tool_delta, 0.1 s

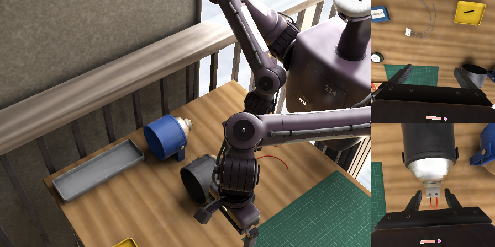R 142 1024 789, -27 94 -20, -60 0 80, 58. L 97 863 473, 0 100 0, -56 0 83, 110. Base. Camera 1100, 0 74 67, 100 0 0

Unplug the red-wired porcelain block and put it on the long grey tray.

R500500500500500500460 L500500500 B500500500
